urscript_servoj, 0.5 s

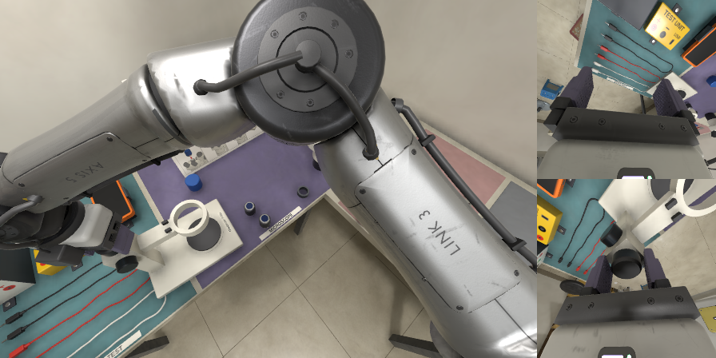R joints 120 -13 -111 80 -55 71 104, 428 186 206, 0 0 -100, -38 -93 0, 50. L joints 104 73 -86 101 97 -106 63, 460 459 254, 0 0 -100, 56 -83 0, 94. Torso joints 223. Base. Camera 222 -28 575, 48 -22 -85, -42 -91 0
servoj([2.0888, -0.2300, -1.9314, 1.3939, -0.9554, 1.2461, 1.8122]) # right
rq_move(119) # right
servoj([1.8121, 1.2802, -1.5042, 1.7688, 1.7010, -1.8498, 1.1058]) # left
rq_move(0) # left
set_torso([0.223])
set_base([0.000, 0.000, 0.0000])

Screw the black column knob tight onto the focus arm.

servoj([1.9802, -0.1964, -1.8040, 1.3949, -1.1116, 1.3553, 0.7900]) # right
